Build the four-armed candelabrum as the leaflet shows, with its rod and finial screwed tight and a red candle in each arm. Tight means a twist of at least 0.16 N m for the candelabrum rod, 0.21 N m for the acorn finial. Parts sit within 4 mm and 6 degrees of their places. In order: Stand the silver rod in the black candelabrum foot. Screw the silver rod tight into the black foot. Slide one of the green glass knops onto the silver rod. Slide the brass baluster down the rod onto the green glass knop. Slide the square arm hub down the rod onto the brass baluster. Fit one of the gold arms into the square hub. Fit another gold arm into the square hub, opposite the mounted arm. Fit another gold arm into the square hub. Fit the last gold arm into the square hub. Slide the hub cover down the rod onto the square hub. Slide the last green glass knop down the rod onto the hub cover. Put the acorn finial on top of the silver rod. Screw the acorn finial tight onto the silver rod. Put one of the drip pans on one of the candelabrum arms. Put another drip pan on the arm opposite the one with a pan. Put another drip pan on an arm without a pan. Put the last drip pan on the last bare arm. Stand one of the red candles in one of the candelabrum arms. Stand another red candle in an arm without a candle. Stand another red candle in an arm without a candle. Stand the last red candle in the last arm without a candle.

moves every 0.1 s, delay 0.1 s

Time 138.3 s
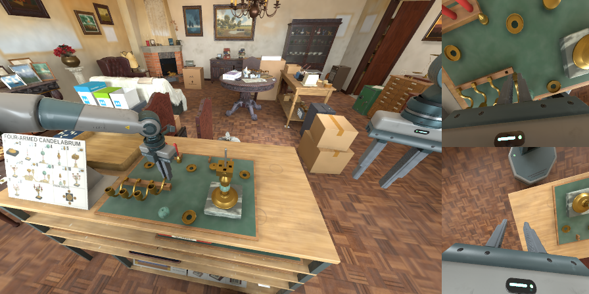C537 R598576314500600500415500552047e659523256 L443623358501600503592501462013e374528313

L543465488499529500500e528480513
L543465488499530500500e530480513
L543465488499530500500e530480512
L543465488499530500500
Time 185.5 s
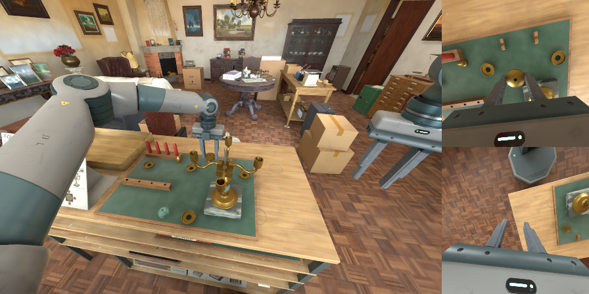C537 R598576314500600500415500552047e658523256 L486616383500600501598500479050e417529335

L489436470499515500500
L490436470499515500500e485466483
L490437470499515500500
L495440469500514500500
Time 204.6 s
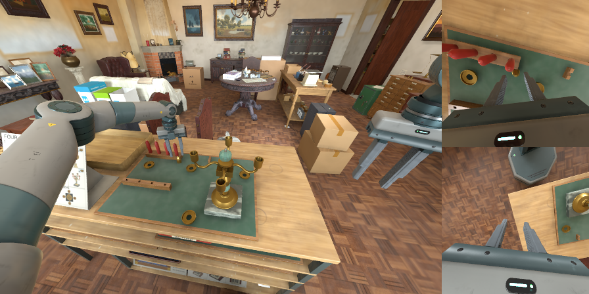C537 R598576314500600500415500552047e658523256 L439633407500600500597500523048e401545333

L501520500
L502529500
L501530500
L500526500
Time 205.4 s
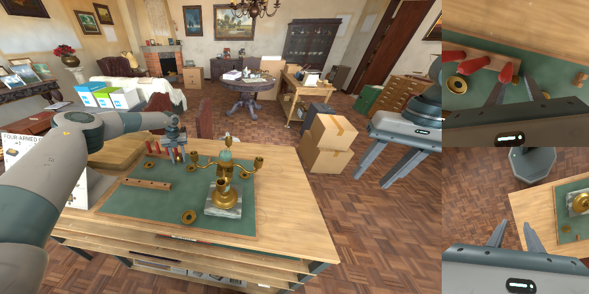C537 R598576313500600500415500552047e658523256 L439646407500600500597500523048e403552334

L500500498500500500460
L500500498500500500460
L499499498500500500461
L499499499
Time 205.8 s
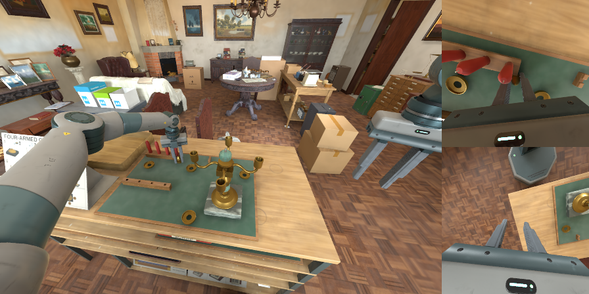C537 R598576314500600500415500552047e658523256 L439647407500600500597500523025e403553334

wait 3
L503484495
L508468490500502500500e497477497
L517453482500504500500
L525446473500507500500
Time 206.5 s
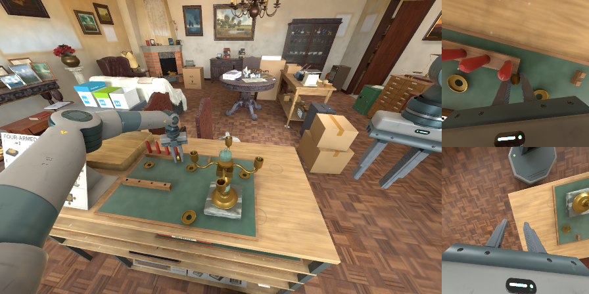C537 R598576313500600500415500552047e658523255 L440643406500600500597500523025e402550333

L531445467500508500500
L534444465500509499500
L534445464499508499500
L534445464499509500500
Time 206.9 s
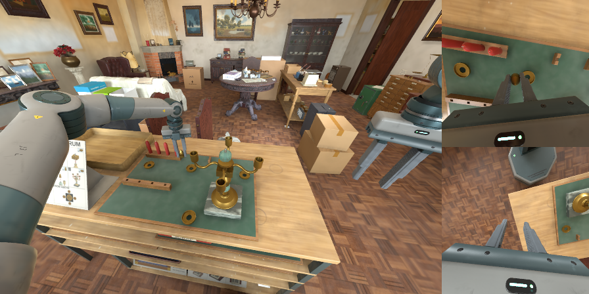C537 R598577313500600500415500552047e658523256 L449626397500600501599500515025e399537331

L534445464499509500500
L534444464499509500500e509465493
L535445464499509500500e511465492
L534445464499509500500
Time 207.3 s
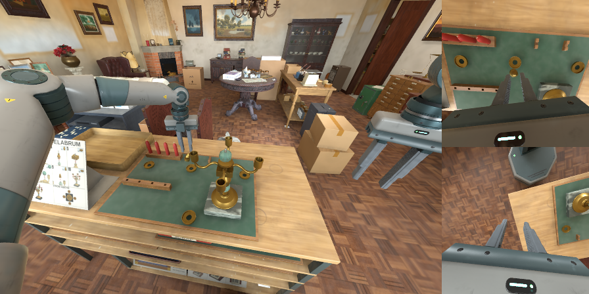C537 R598577314500600500415500552047e658523256 L459610388500600501600500506026e399525328

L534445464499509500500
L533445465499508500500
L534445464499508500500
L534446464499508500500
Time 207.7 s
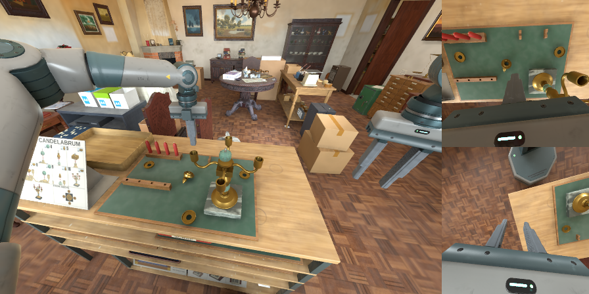C537 R598576314500600500415500552047e658523256 L471592376500600501600500496000e403513325

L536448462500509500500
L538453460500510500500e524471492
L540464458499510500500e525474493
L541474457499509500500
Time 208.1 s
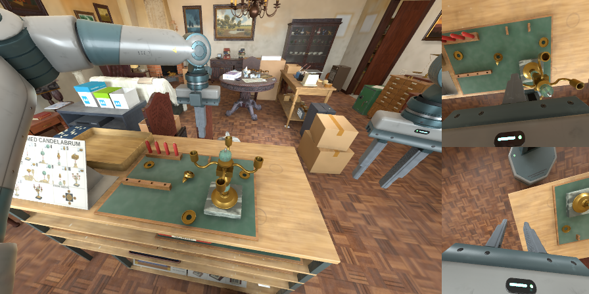C537 R598576314500600500415500552047e658523256 L483574364499600501599501486000e409503322

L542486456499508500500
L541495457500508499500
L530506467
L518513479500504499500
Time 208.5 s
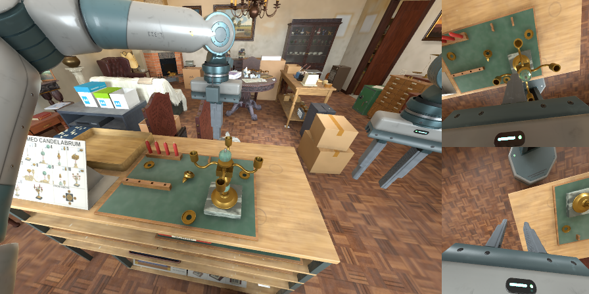C537 R598577314500600500415500552047e658523256 L498567349499600501597501475000e418496321

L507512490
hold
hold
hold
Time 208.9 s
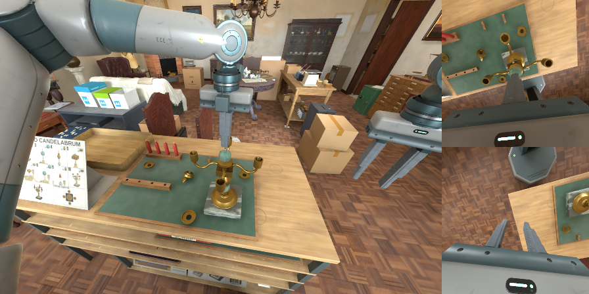C537 R597577314500600500415500552047e658523256 L503570344500600501596501471000e421497321

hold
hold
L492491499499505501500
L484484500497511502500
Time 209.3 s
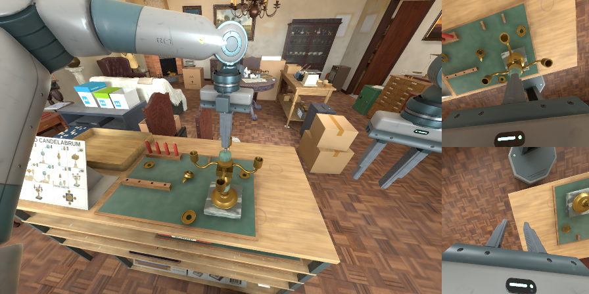C537 R598577314500600500415500552047e658523256 L504570344500600501596500471000e421497322

L468486502494524505500
L454496503492535508500
L443505505491544510500
L439508505490547510540e478521506
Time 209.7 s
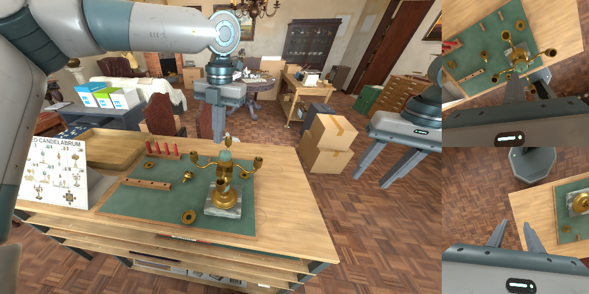C537 R597577314500600500415500552047e658523256 L495567345495600496587503451000e417499322

L437508505491548511540e478517503
L437508505492548512540e480504496
L438508505494549514540e482490488
L438508505496549515537e480484483
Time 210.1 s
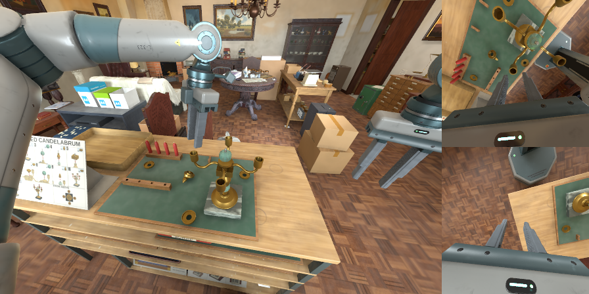C537 R598577314500600500415500552047e658523256 L476570347480598493549504413040e409504322

L437508506498548515500e477481478
L438508506500548515500e470489479
L442511508502548515500e465498481
L450514510503548515500e462509485
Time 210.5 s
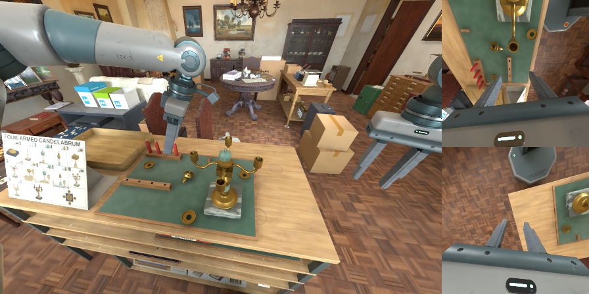C537 R598577314500600500415500552047e658523256 L455573349463593506494504400077e400499316

L462521513505548514500e464516489
L475526516507548513500e467521493
L491534520509548512500e472524498
L503539522511548510500e472536503
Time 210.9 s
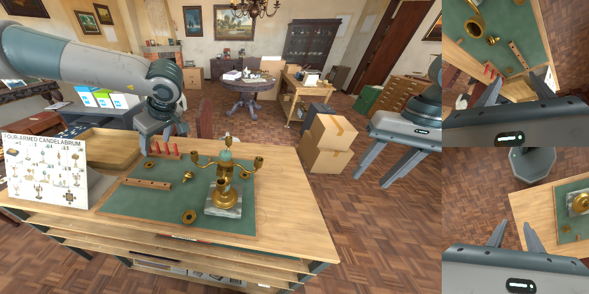C537 R598576314500600500415500552047e658523256 L442578353459586529448504415077e388502311

L513545525512548508500e471546505
L518547526513548506500
L521549527514548504500
L522549526514548502500
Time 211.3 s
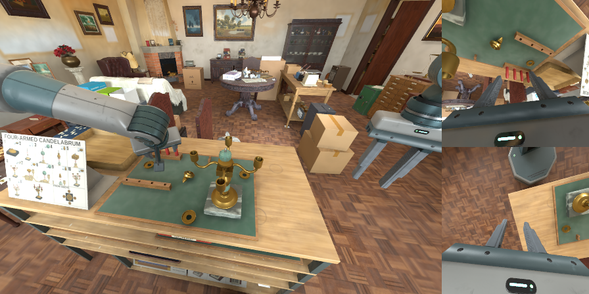C537 R598576314500600500415500552047e658523256 L444593362477575562408503462077e379515312

L523549526515549500500e452560477
L522548525515548499500e451561470
L519542521513543498500e458560469
L515536517511536497500e464559470
